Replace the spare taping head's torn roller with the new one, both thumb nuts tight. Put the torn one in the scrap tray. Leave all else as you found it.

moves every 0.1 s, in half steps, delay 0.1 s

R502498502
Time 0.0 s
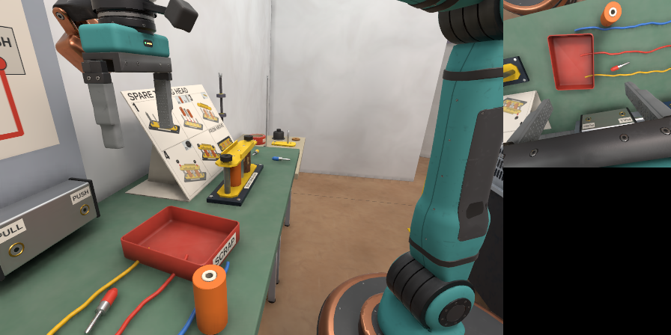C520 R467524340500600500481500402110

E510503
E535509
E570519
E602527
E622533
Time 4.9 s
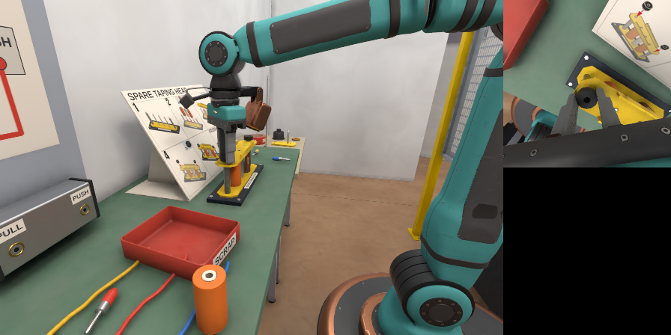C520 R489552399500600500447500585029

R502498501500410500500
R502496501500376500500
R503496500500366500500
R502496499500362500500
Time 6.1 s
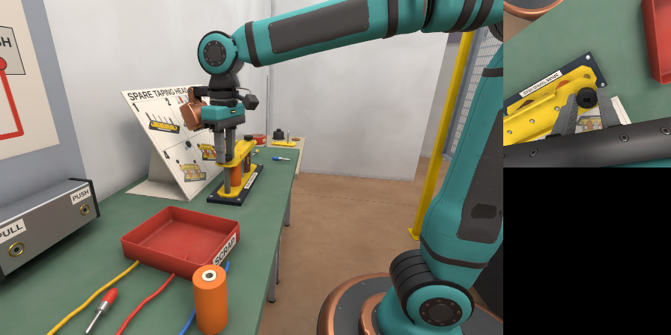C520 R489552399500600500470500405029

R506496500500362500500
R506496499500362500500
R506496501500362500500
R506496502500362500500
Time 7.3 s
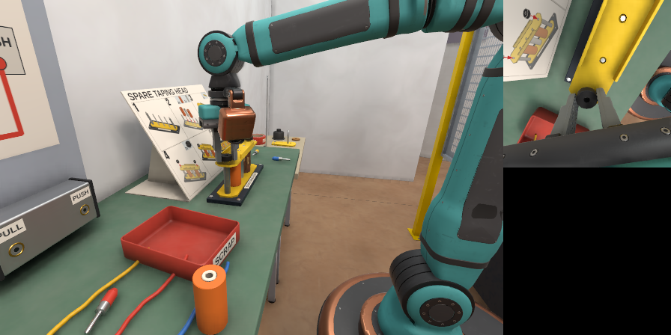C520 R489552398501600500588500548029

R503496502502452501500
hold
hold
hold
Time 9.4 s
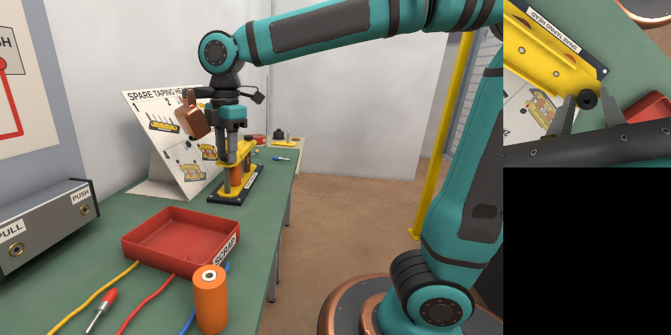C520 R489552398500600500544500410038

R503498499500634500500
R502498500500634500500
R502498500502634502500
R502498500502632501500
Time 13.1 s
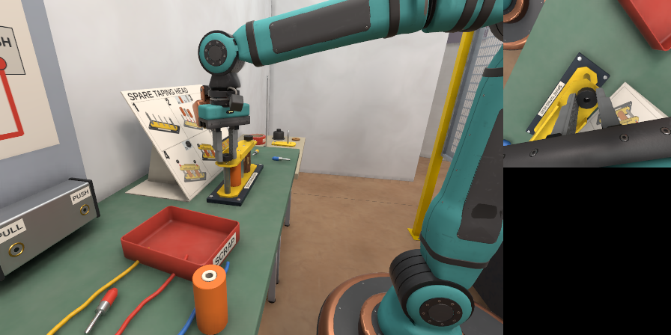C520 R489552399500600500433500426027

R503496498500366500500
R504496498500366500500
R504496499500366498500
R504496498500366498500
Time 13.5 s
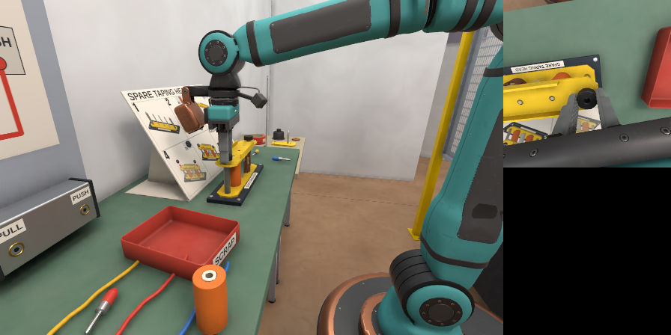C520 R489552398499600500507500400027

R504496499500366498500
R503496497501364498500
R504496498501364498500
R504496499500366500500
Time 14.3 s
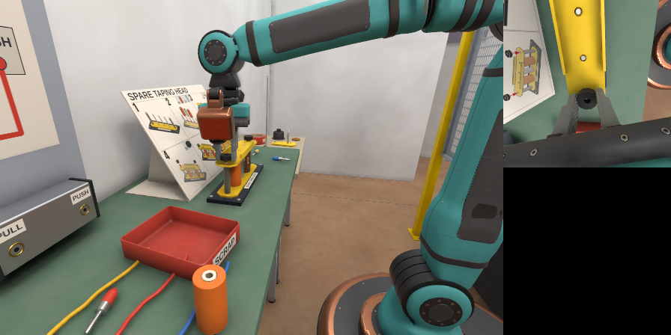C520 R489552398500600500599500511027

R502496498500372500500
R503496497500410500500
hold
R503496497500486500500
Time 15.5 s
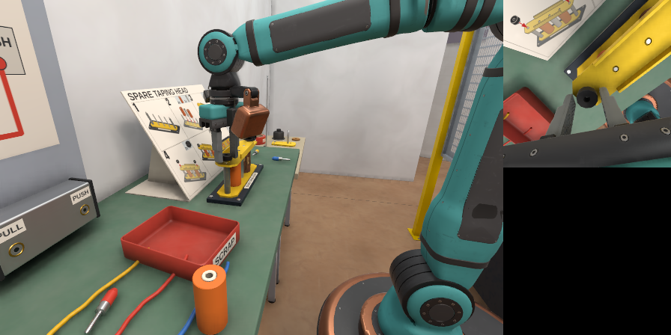C520 R489552398500600500569500572038

R503498500500588500500
R501498499500620500500
R501498498500632500500
R500498500499634502500
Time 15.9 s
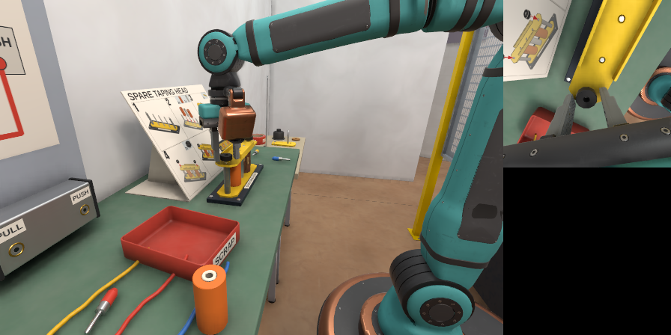C520 R489552398501600500598499520038

R502498500500634502500
R502498500500634502500
R502498500500634500500
R502498499500634500500
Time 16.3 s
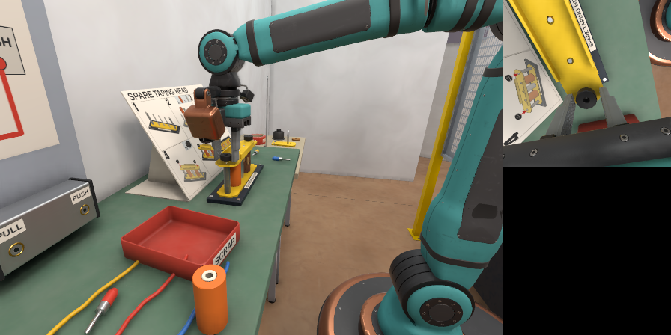C520 R489552398500600500582500443038

R502498499500634500500
R503498500500634500500
R503498499500632500500
R502498501500632500500
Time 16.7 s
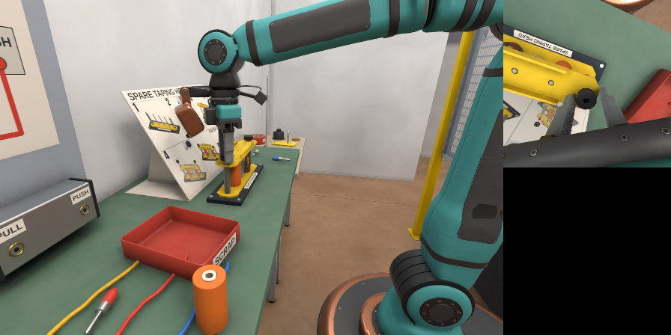C520 R489552398500600499525499403038

R502498500502634500500
R502498500502634500500
R502498500500634500500
R502498499500634500500
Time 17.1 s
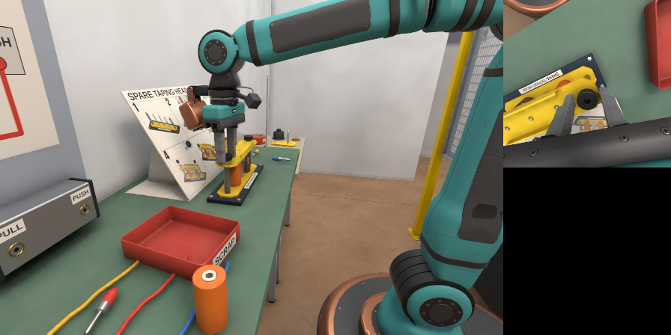C520 R489552398500600500440500420038

R502498499500634500500
R501498498500634500500
R501496498502634501500
R502496501500634500500
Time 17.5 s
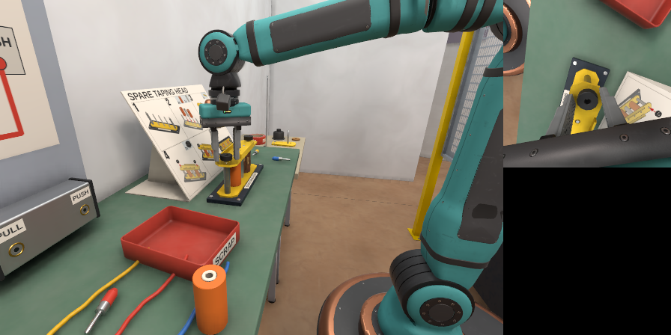C520 R489552398500600500401500488038

R502498500500632500500
R502498500500632500500
R502498499500634500500
R502498499500634500500
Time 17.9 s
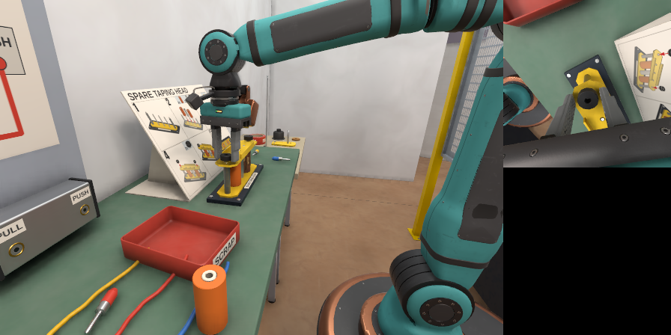C520 R489552398500600500423499563038

R502498499499626498500
R501498498498588499500
R502498501500546500500
R502498501500514500500
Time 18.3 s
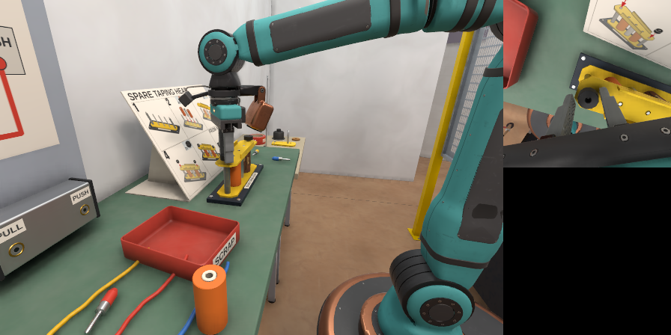C520 R489552398500600500471500596038

hold
hold
R502498499500498500462
hold
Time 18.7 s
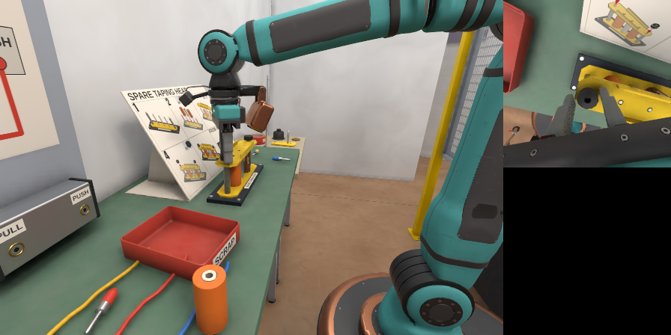C520 R489552398500600500472500596029

R503498497500500500500
hold
R502498499500492500500
R502498499500456500500
R502498499500412500500
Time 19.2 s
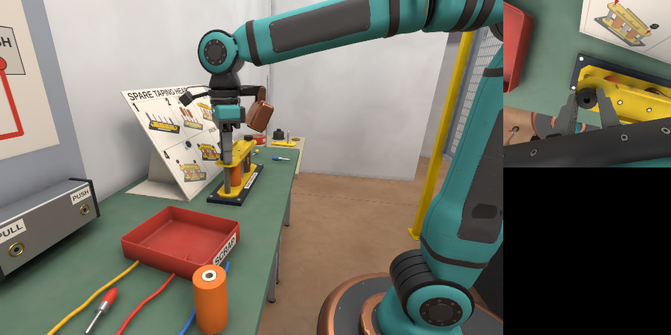C520 R489552398500600500469500595028

R503498499500380500500
R502498496500368500500
R503498497500364500500
R503498497500364500500
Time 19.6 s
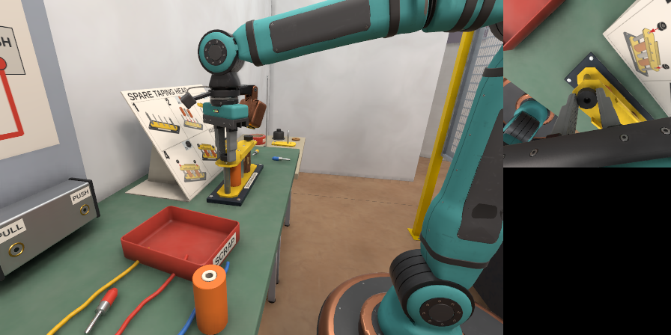C520 R489552398500600500416500555028

R503498496500364500500
R501498498500366500500
R502498498500364500500
R502498498500364500500
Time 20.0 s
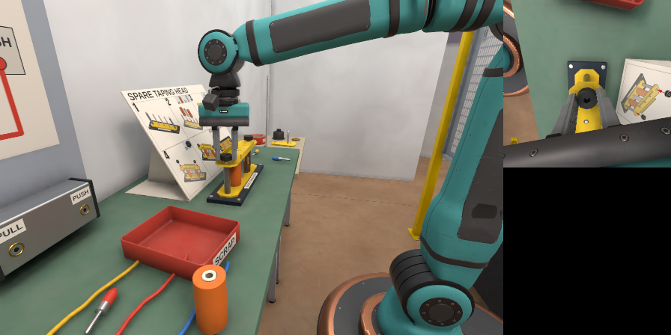C520 R489552399500600500401500487028

R503498499500364500500
R504498498500366500500
R503496497500366500500
R503496498500364500500
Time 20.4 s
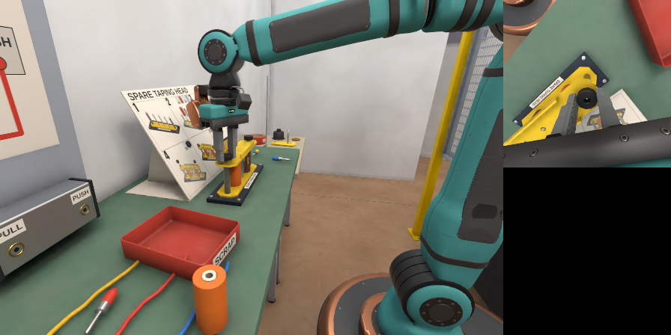C520 R489552398500600500440500420028

R504496498500364500500
R504496499500364500500
R502496500500366500500
R502496500500364500500
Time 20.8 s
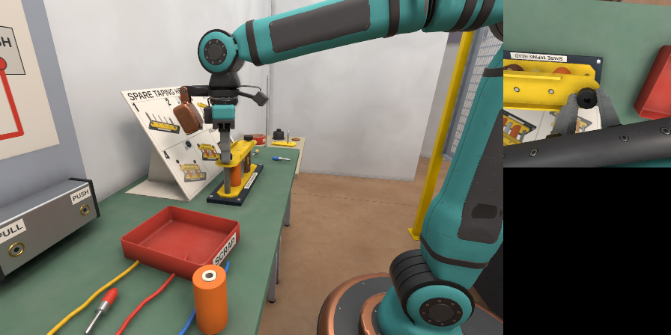C520 R489552398500600500517500401028

R503496499500364500500
R503496499500364500500
R503496500500366500500
R503496501500366500500
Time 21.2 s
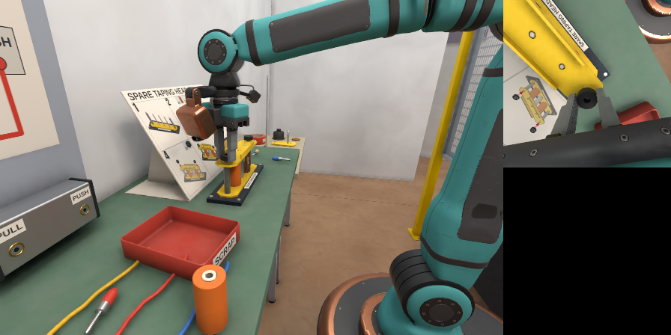C520 R489552398500600500588500453028

R503496501500368500500
R502496502500366500500
R502496500500366500500
R502496500500374500500
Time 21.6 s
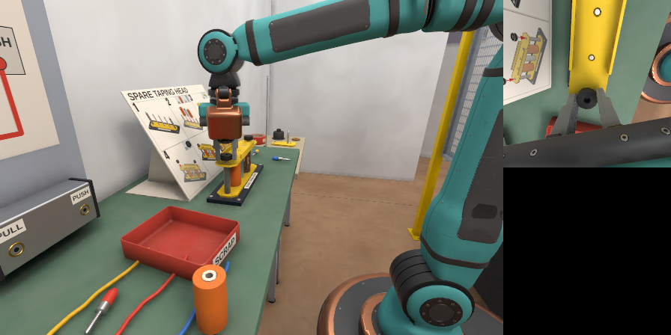C520 R489552398500600500595500531028

R502496501500412500500
R502496501500454500500
hold
hold
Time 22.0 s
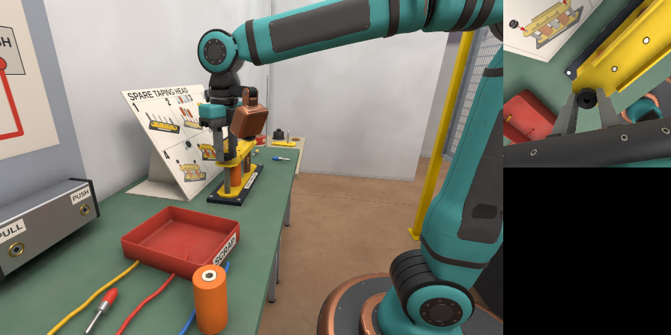C520 R489552398500600500569500572028

hold
R501496501500500500510
hold
hold
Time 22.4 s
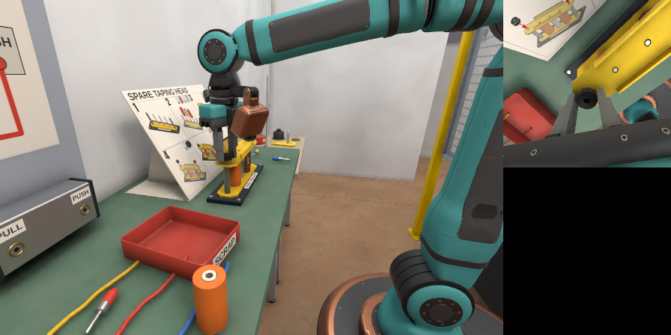C520 R489551399500600500568500573038

hold
R501500499500508500500
R501500499500546500500
R501498499500588500500
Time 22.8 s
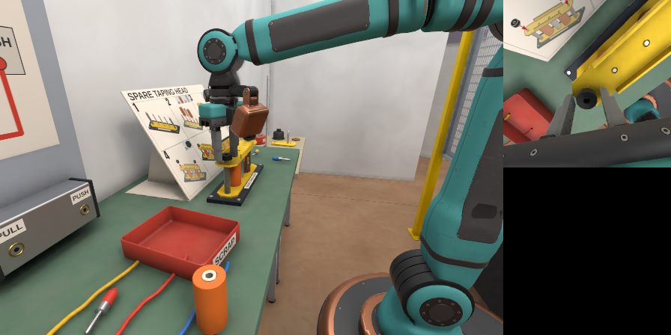C520 R489551399501600500573500568038

R501498499500620500500
R503498499500632500500
R502498501500634500500
R502498500500634502500
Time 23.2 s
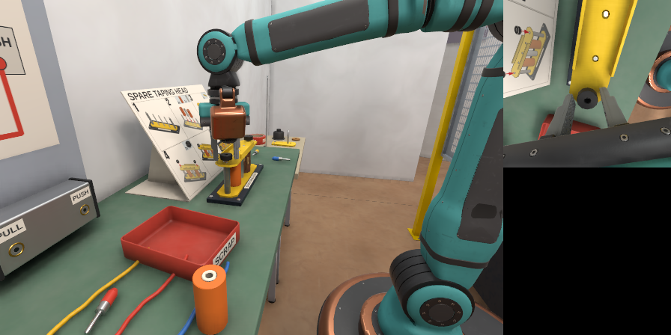C520 R489552398501600500600499500038

R502498500500634502500
R502498500500634502500
R502498499500634500500
R502498499500634500500
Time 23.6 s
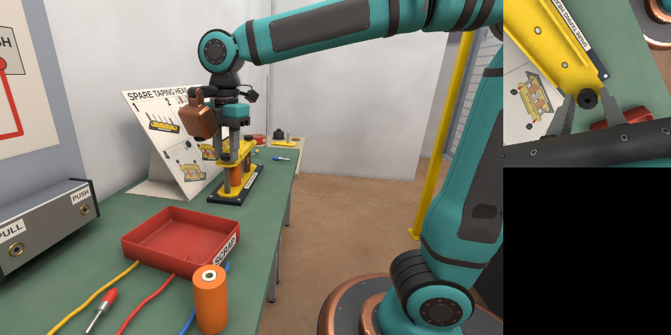C520 R489551399500600500569500428038

R501498499500634500500
R503496499500634500500
R502496501500634500500
R502498500500634500500
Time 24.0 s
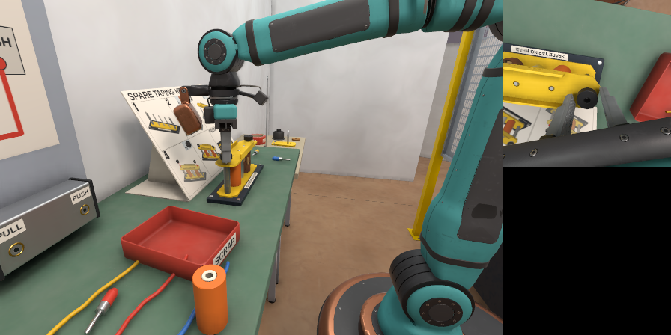C520 R489551399500600499496499400038

R502498500502634500500
R502498500502632500500
R502498499500632500500
R502498499500634500500
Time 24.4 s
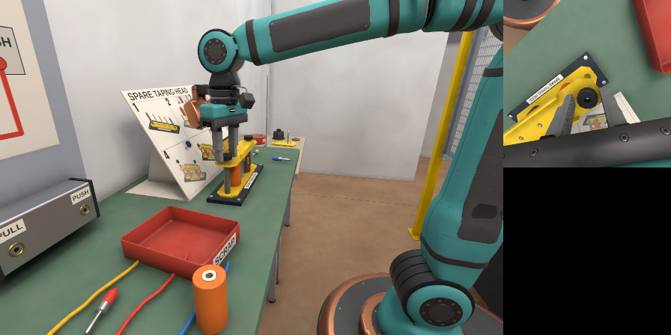C520 R489551399500600500425500434038

R501498499500634500500
R501498498500634500500
R502498501500634500500
R502498500500634500500
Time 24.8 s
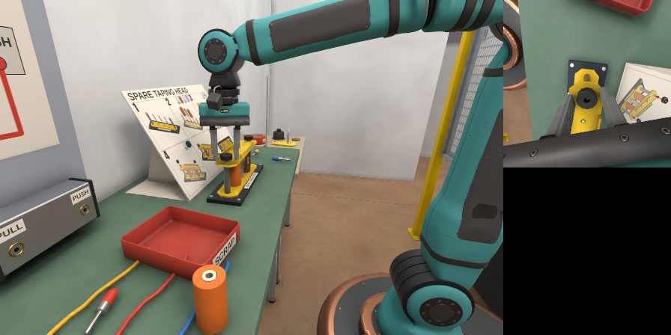C520 R489551398500600500400500508038

R502498500500634500500
R502498499500634500500
R502498499500634500500
R502498499500626500500
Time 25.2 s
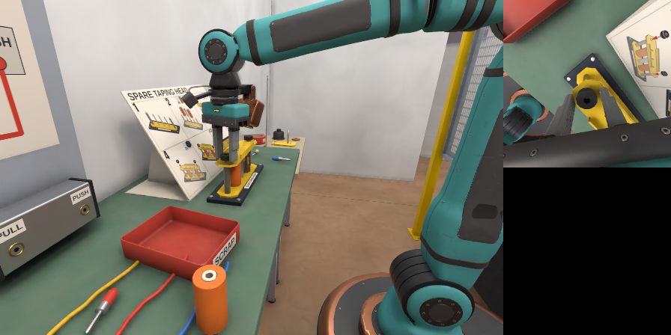C520 R489551399499600500437500578038

R501498498500588500500
hold
R502498501
R502498501498502499500
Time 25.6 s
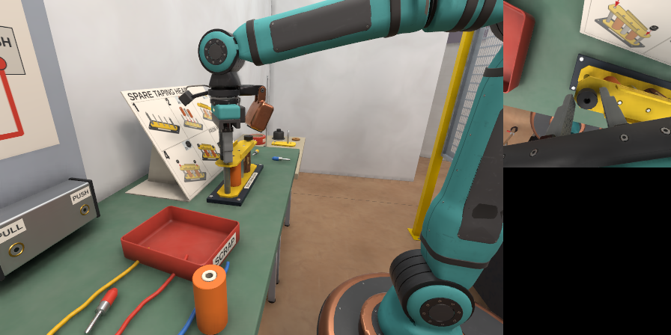C520 R489551398500600500471499596038

hold
hold
R502496501500500500462
hold
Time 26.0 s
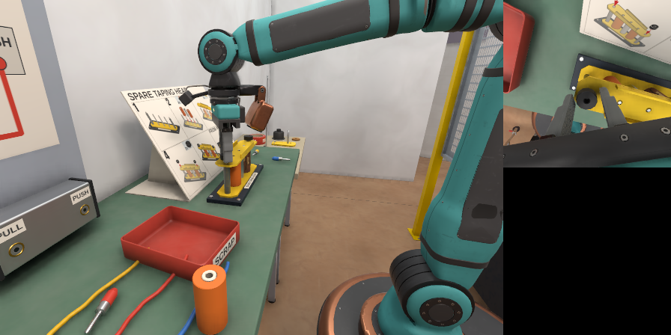C520 R489551399500600500472500596032

hold
R502498501
R502498501502492501500
R502498501502454501500
R502498501502408501500
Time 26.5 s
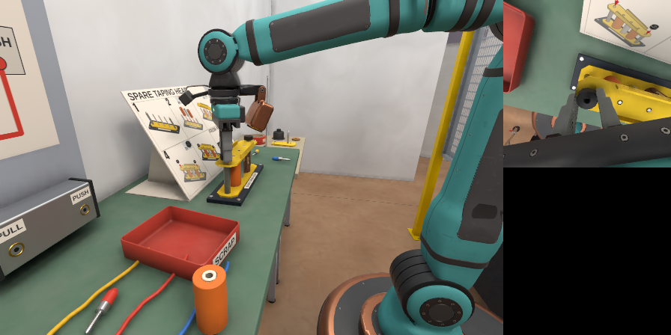C520 R489551398500600500469500595028

R502498501502376501500
R502498501502364501500
R502498501502362501500
R503498500501360502500
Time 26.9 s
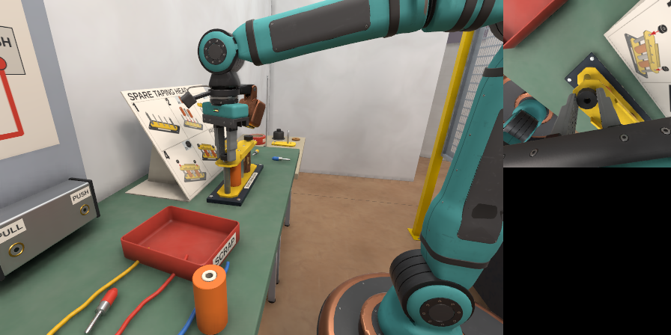C520 R489551398500600500415500552028

R503498501501362502500
R502498500500362502500
R502498500500362502500
R502496500500360502500
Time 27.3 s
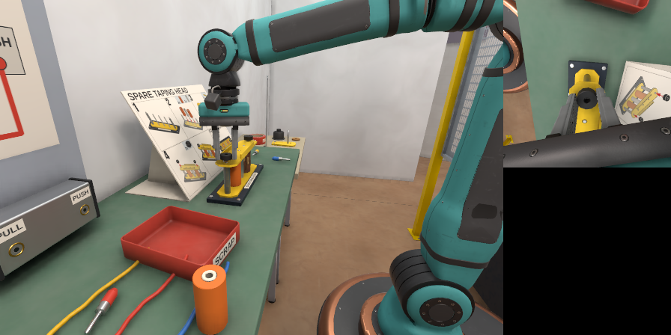C520 R489551398500600500404500472028

R502496501499360502500
R503496499500360500500
R503496500500362500500
R503496501498362501500
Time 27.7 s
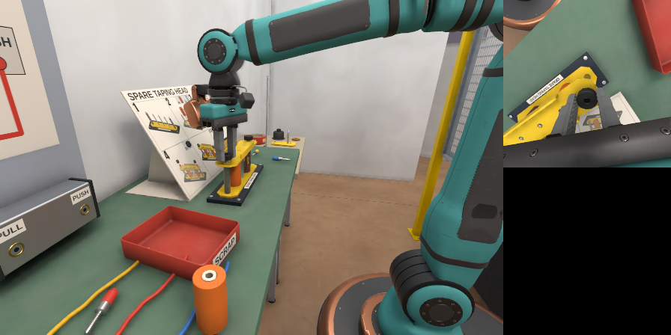C520 R489551398500600500457500410028

R502496499498362501500
R502496500500362500500
R502496500500360500500
R502496501500368500500
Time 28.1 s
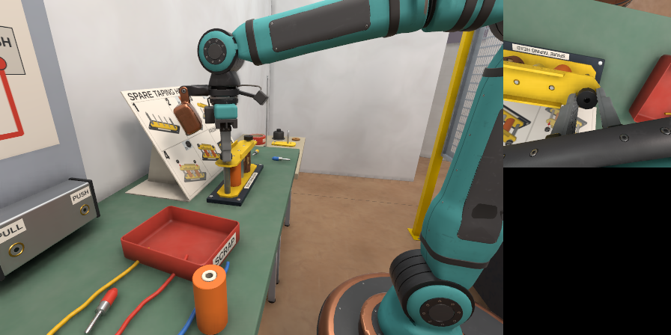C520 R489551398500600500538500407028

R503492499498408499500
R503488500500452500500
hold
R503494500500498500500
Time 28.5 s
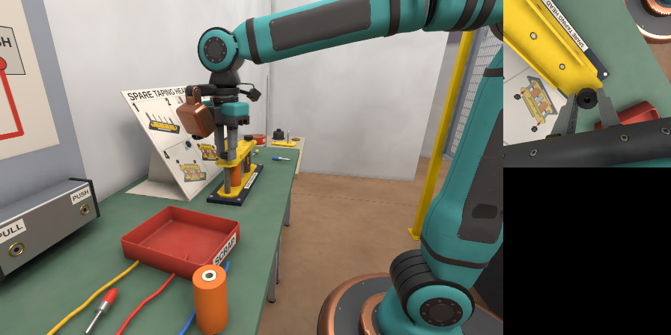C520 R489550398500600500579500438028

hold
hold
R503482490500510500500
R503470478500522500500
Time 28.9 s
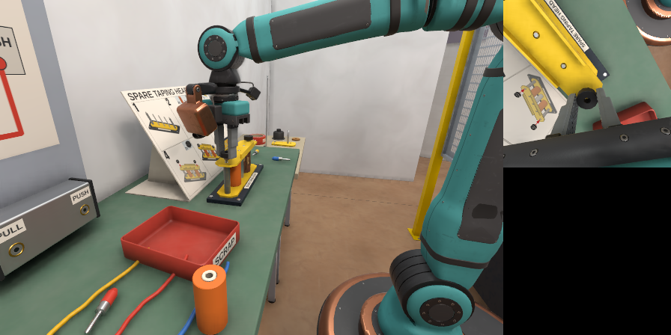C520 R489550398500600500579500438028

R503470449500550500500
R503488421500576500500
R503514409500598500500
R503536411499608502500
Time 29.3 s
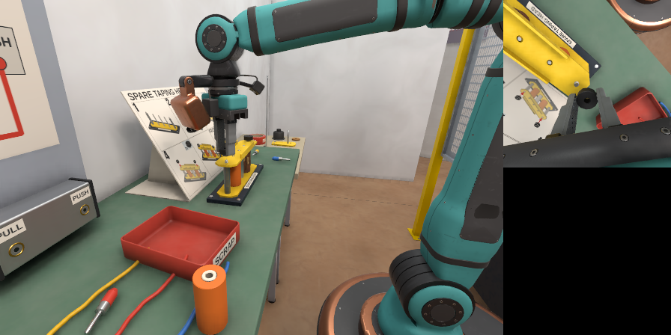C520 R489546389501600500555500416028

R504558427499612502500
R503574442499612502500
R503590456500610502500
R502600470498604500500
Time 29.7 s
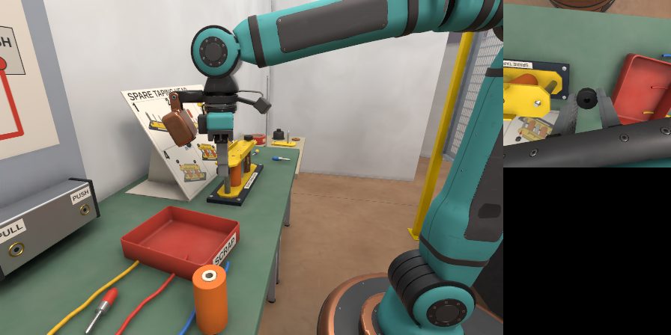C520 R490557377500600500492500400028

R503596481498578500500
R502584493500548500500
R503560496501520502500
R502538499
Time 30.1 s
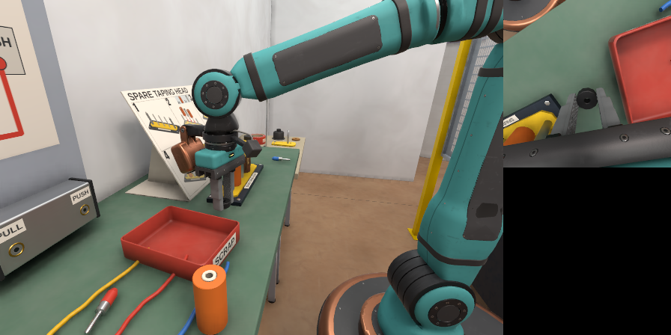C520 R490573374500600500450500413028

R502518499
hold
hold
hold
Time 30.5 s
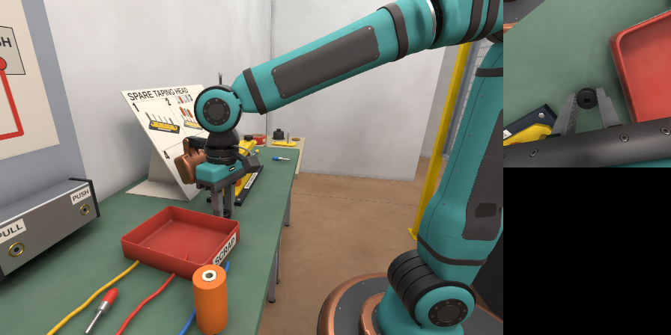C520 R490577374500600500449500414028

R503498501500500500517
hold
hold
hold
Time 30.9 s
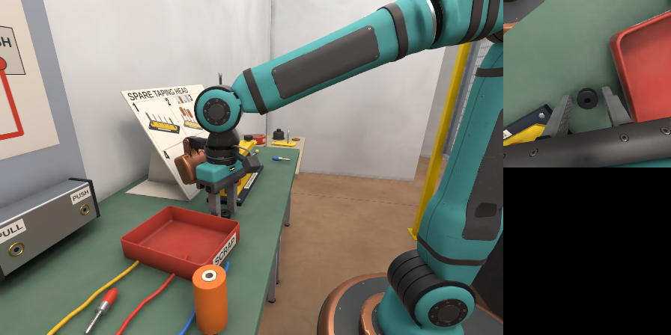C520 R490577374500600500449500414045

R500486500500502500500
R500462500500504500500
R501430506500516500500
R505400516500536500500
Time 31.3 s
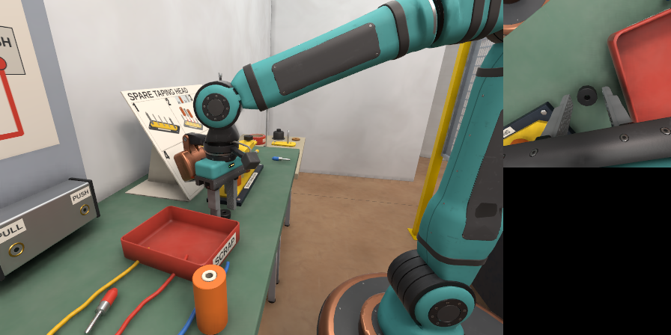C520 R490572374500600500446500416045

R507384533500558500500
R510384555500576500500
R513394576500590500500
R516408593500600500500
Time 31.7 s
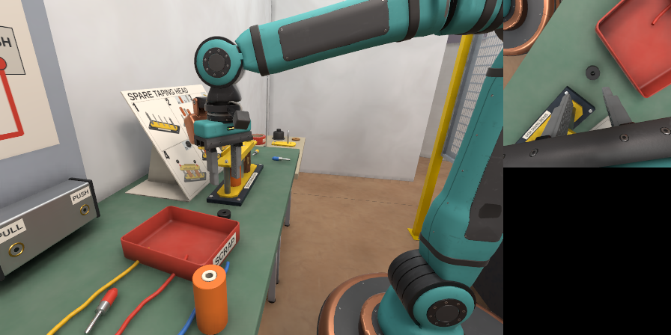C520 R491553382500600500417500444045

R518420604500608500500
R519434613501614498500
R520448620501618498500
R521460625500618498500
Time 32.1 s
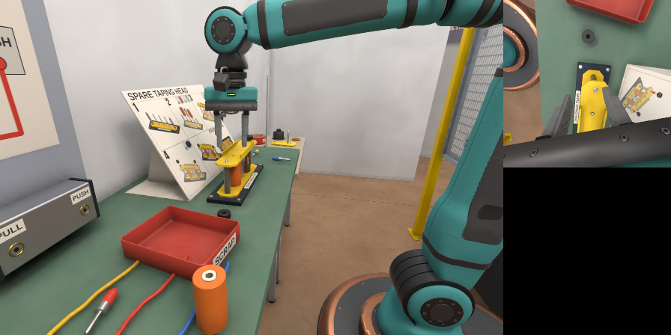C520 R493542398500600499400500498045

R521470627502618500500
R520476629502616500500
R522488631502614499500
R521498633502610499500
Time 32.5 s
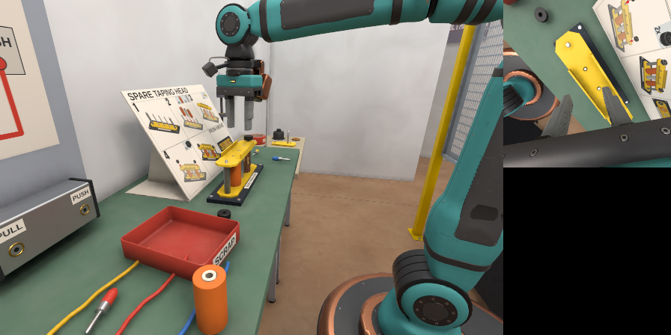C520 R497536422499600499428500570045

R522514632501604499500
R522530628501596498500
R519548611501580498500
R513568583501562498500
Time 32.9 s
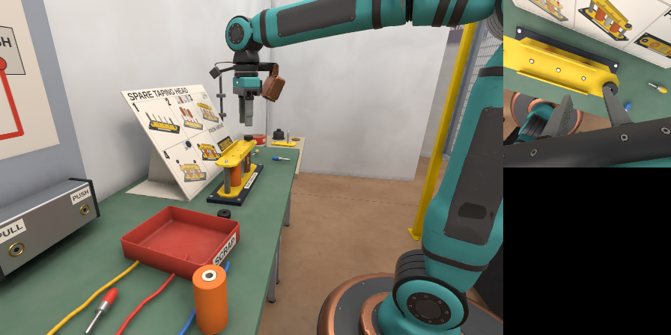C520 R500540444500600499479501598045

R509572551502540498500
R505566523502522500500
R504542506
R504522500
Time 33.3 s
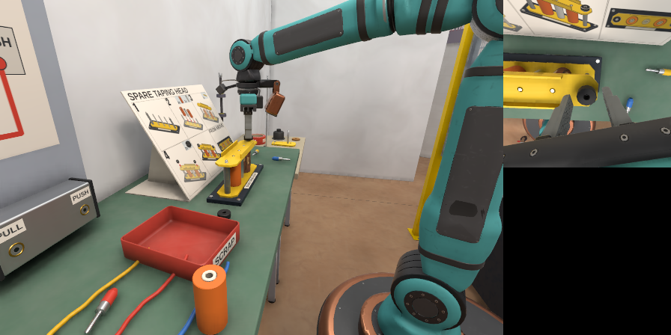C520 R501551451500600500497500600045

hold
hold
hold
R500498498500500500460
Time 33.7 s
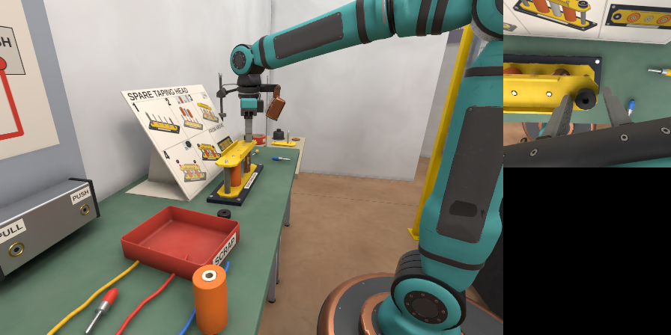C520 R501553451500600500497500600045

R500498498500500500460
R500498498500500500468
hold
R502498500500492500500
R502498500500454500500
